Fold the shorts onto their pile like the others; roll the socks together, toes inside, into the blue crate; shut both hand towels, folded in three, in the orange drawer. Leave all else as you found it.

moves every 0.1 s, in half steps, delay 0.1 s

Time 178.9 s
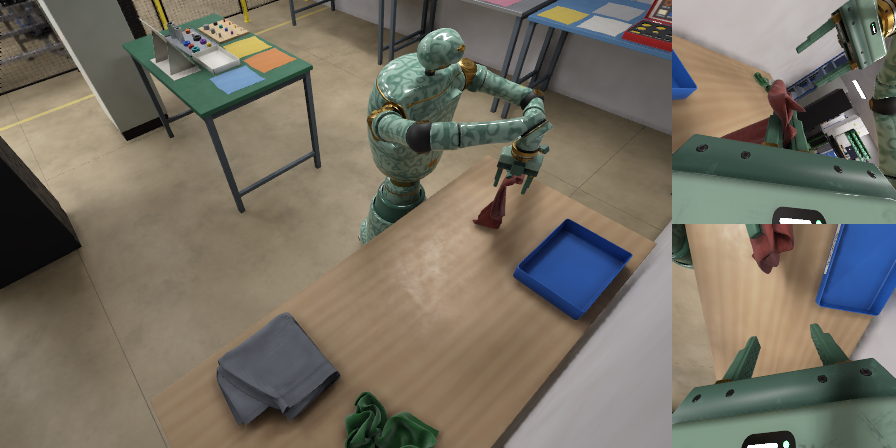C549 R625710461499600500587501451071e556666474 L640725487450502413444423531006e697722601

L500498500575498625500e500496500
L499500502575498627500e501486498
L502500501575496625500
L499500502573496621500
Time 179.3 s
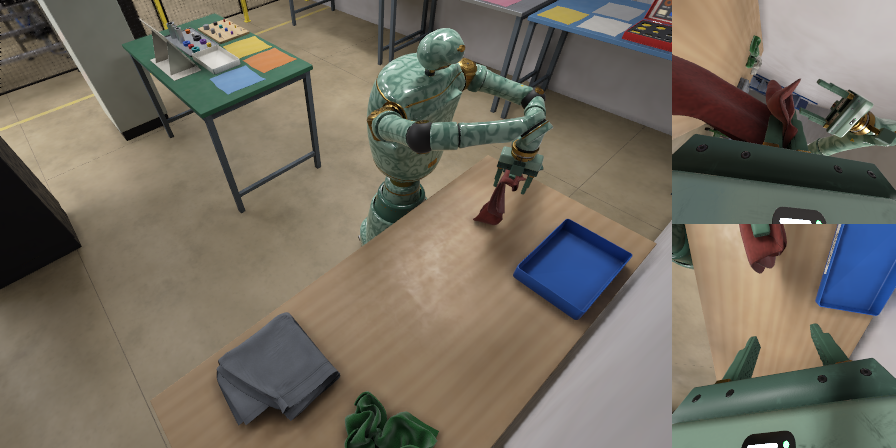C549 R625710461499600500587501451071e556666474 L640725487449503414530407480006e698720600

L500500500569496615500
L500500500566496609500
L499500502559496598500
L500498503553494586500
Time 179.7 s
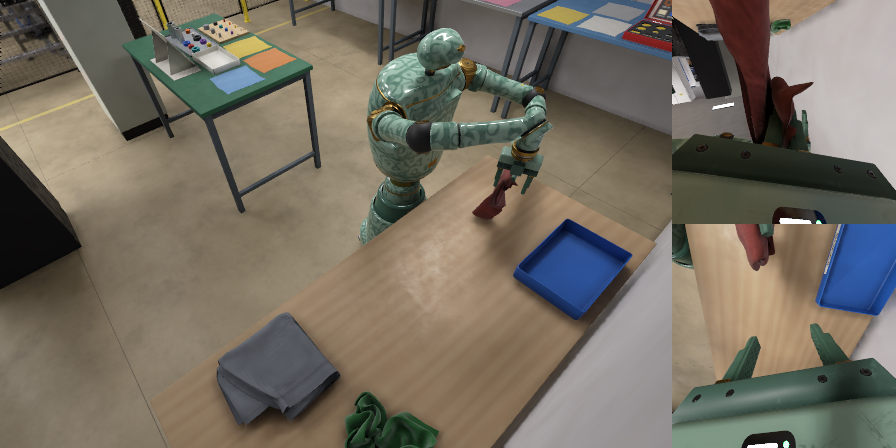C549 R625710461499600500587501451071e556666474 L640725487449504414584481449006e698719600

L502500501545496573500
L500500500536496559500
L500500500527498545500
L499498502517498527500
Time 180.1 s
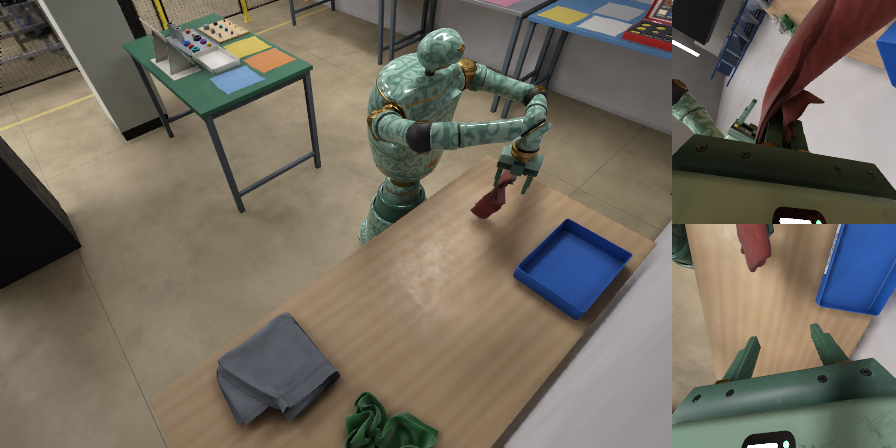C549 R625710461499600500587501451071e556666474 L640725487449505414578545457005e698717600

L499500502508498513500
hold
hold
hold
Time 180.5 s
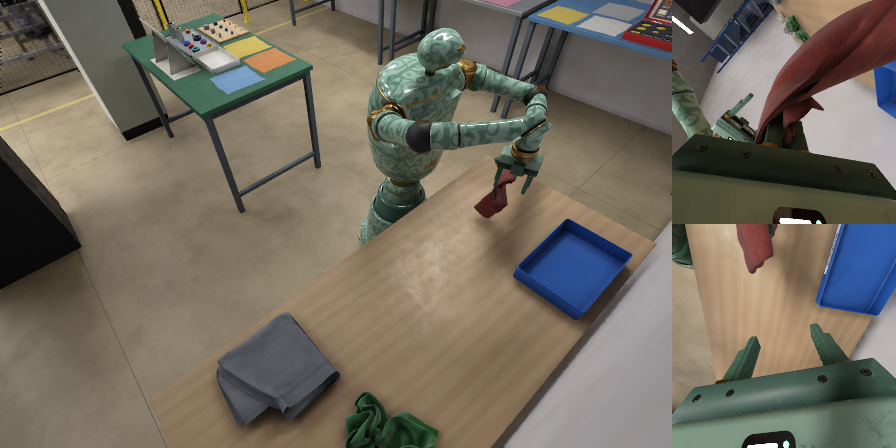C549 R625710461500600500587501451071e556666474 L640725487450505414572558462005e698717600

hold
hold
hold
hold
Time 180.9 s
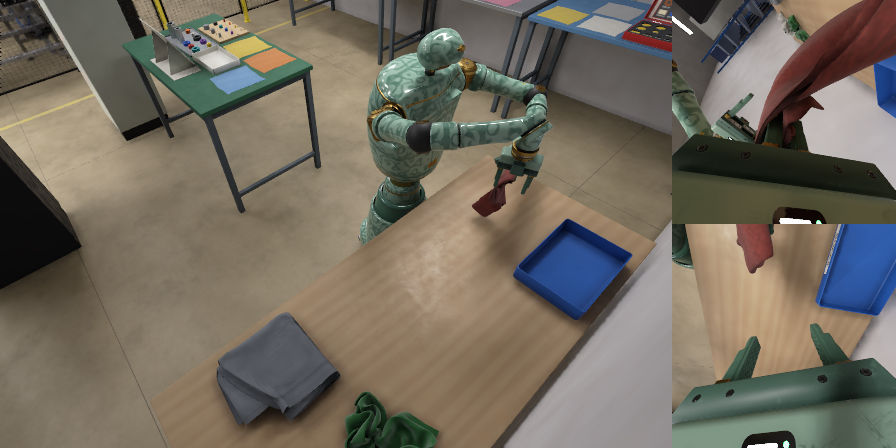C549 R625710461499600500587501451071e556666474 L640725487450505414572558462005e698717600

hold
hold
hold
hold
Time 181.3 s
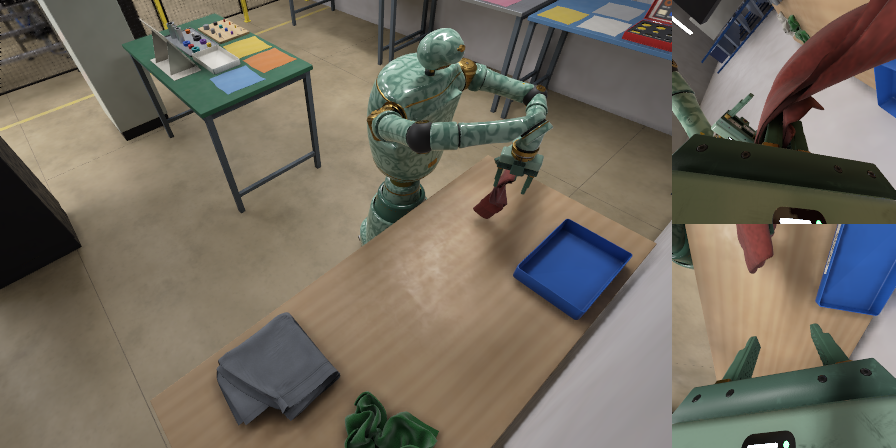C549 R625710461499600500587501451071e556666474 L640725487450505414572558462005e698717600

hold
hold
hold
hold
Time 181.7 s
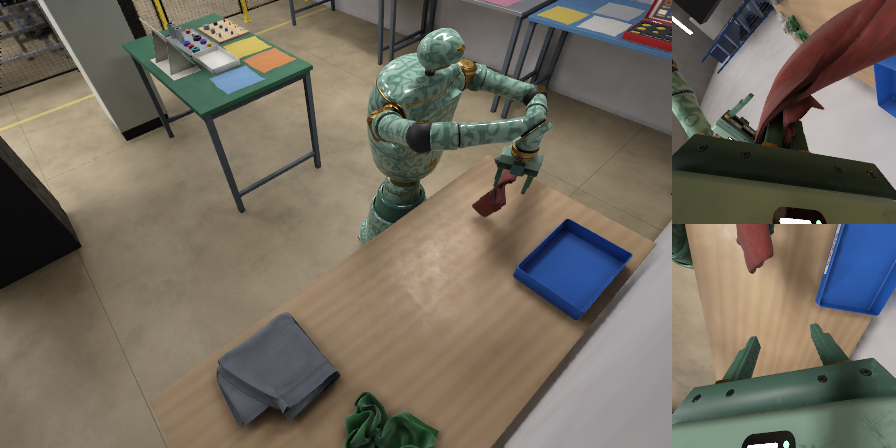C549 R625710461499600500587501451071e556666474 L640725487450505414572558462005e698717600

hold
hold
hold
hold
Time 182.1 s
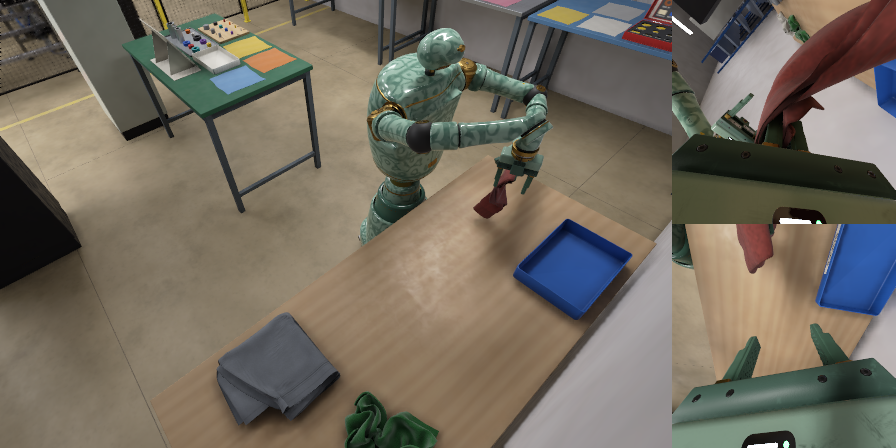C549 R625710461499600500587501451071e556666474 L640725487450505414572558462005e698717600

hold
hold
hold
hold
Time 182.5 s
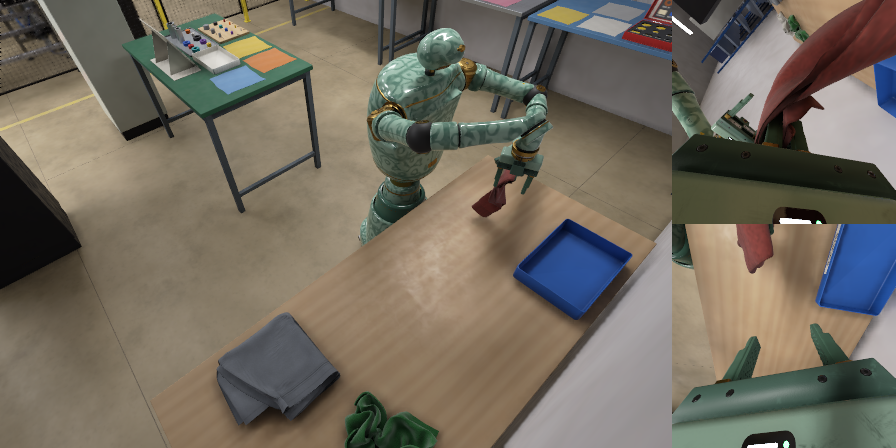C549 R625710461499600500587501451071e556666474 L640725487450505414572558462005e698717600

hold
hold
hold
hold
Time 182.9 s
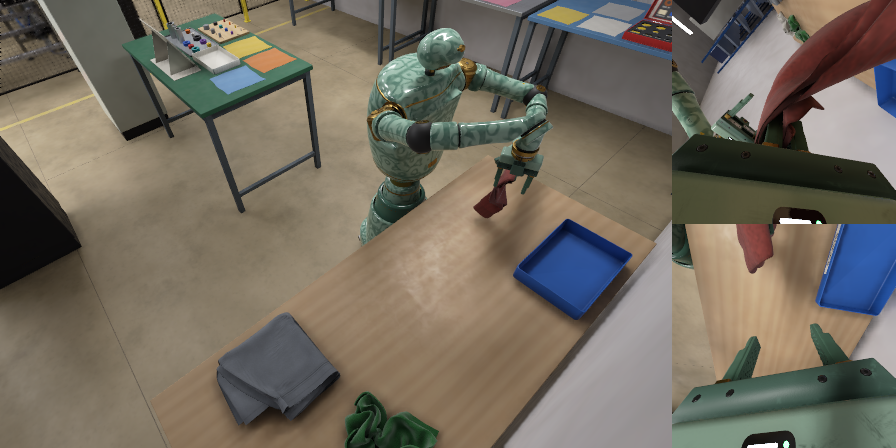C549 R625710461499600500587501451071e556666474 L640725487450505414572558462005e698717600

L500498500504500505500
L499498502510500517500
L499498502521498535500
L499500502534498555500
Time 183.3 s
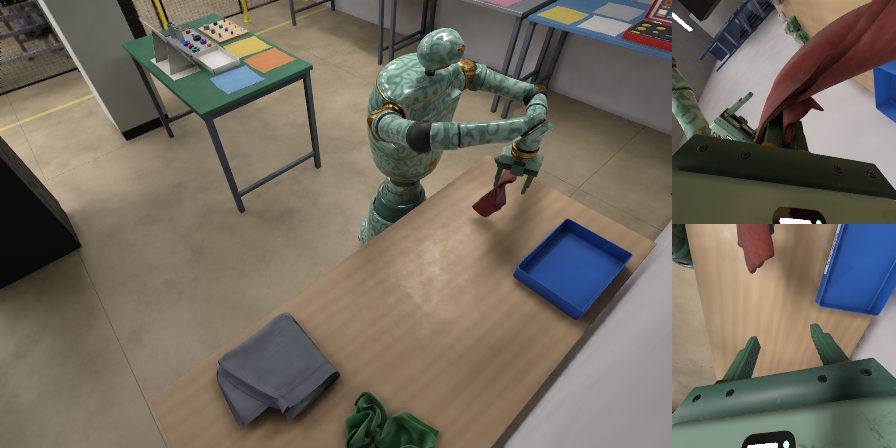C549 R625710461499600500587501451071e556666474 L640725487449505414569563463005e698717600

L499500502545496573500
L497500500555494588500
L497500500564492599500
L500500500568492610500
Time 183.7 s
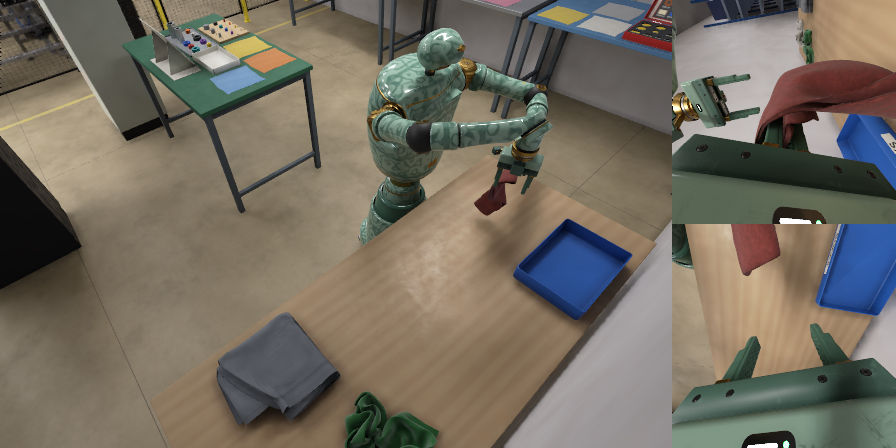C549 R625710461499600500587501451071e556666474 L640726487449506414527596491005e698716600

L499500502573490616500
L499500502576488619500
L499500502575488617500
L499500502571488612500
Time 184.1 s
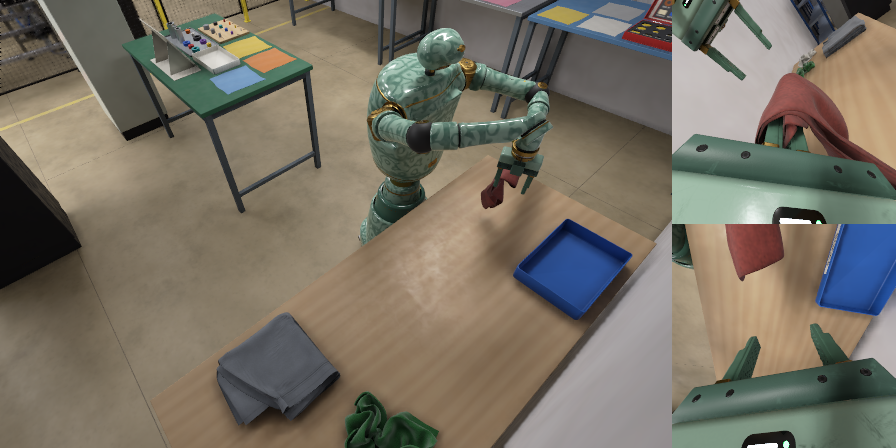C549 R625710461499600500587501451071e556666474 L640726487449509415446574540005e699713599

L499500502567488604500
L500500500558488593500
L499500502549490578500
L499500502539492561500
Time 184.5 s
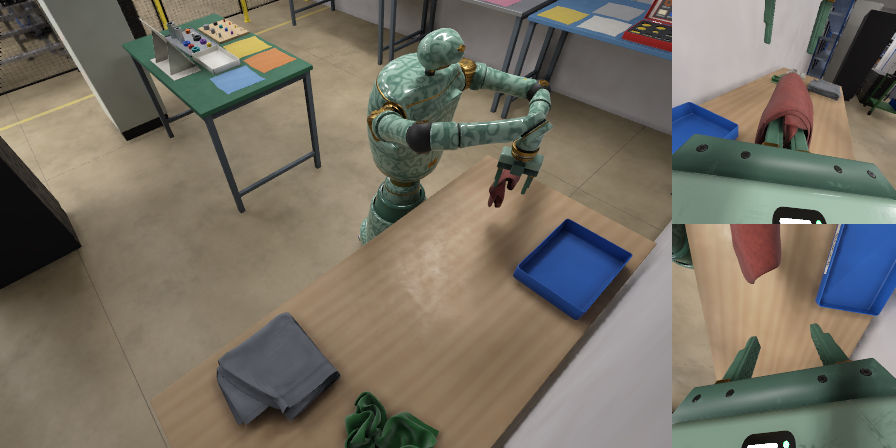C549 R625710461499600500587501451071e556666474 L640726487449511415414492551005e699711599

L499498502526494542500
L500498500513496522500
hold
L499500502502500501500
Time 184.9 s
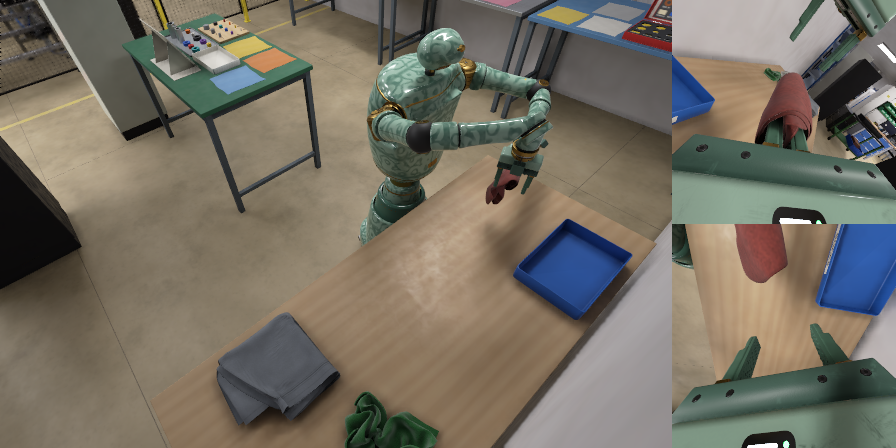C549 R625710461499600500587501451071e556666474 L640726487449512415422453541005e699711599

L499500502
hold
hold
hold
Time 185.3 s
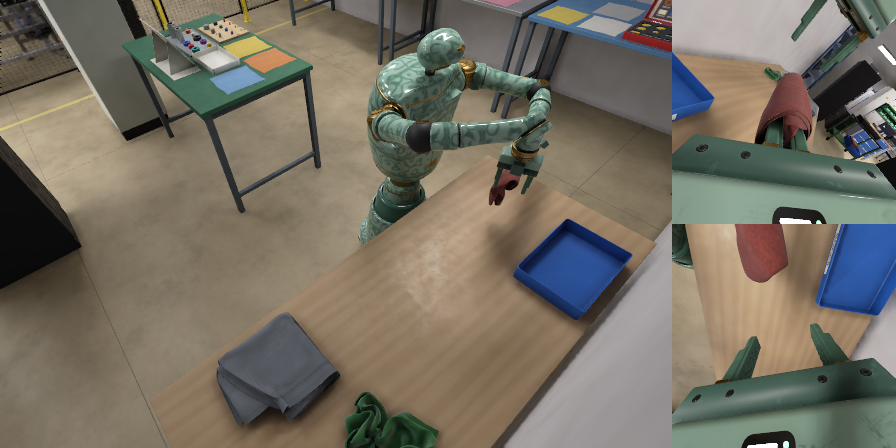C549 R625710461500600500587501451071e556666474 L640726487449512415422453541005e699710599

hold
hold
hold
hold
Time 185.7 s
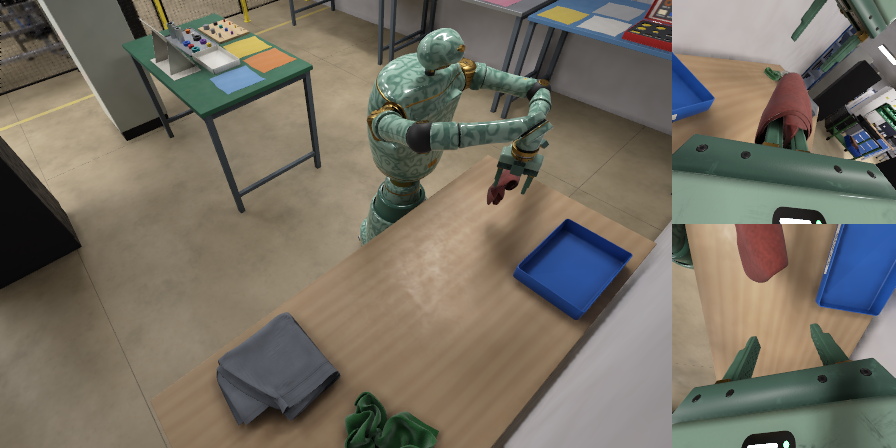C549 R625710461499600500587501451071e556666474 L640726487449512415422453541005e699710599

hold
hold
hold
hold
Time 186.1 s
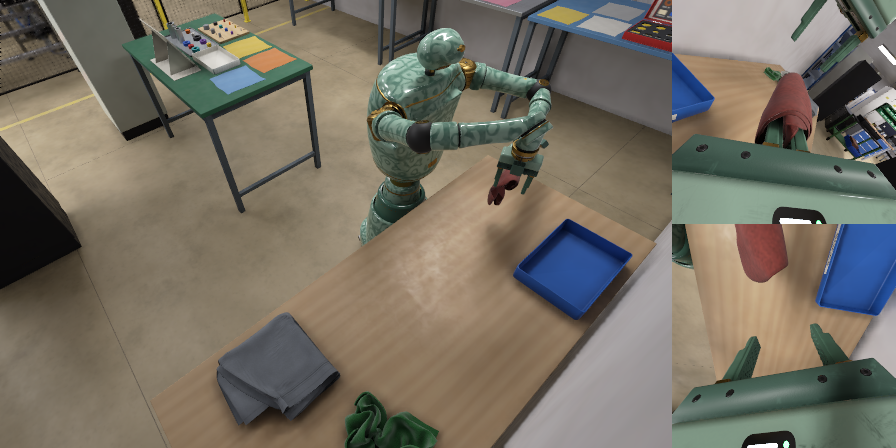C549 R625710461499600500587501451071e556666474 L640726487449512415422453541005e699710599

hold
hold
hold
hold
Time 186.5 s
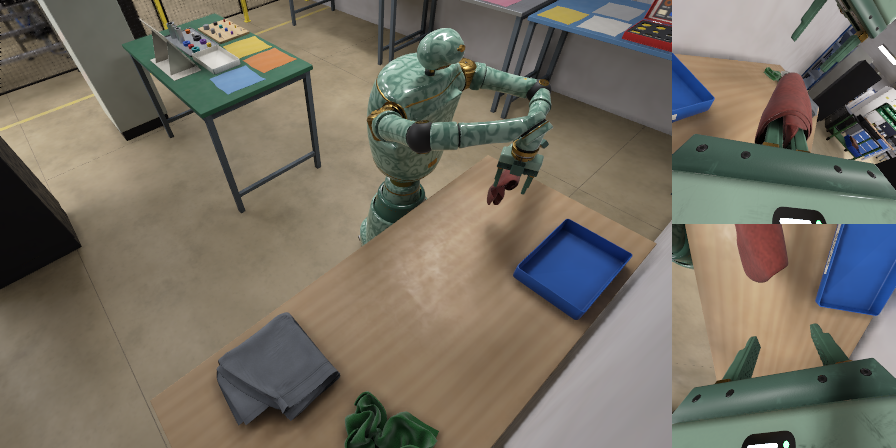C549 R625710461499600500587501451071e556666474 L640726487449512415422453541005e699710599

hold
hold
hold
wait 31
L499500502509498512500
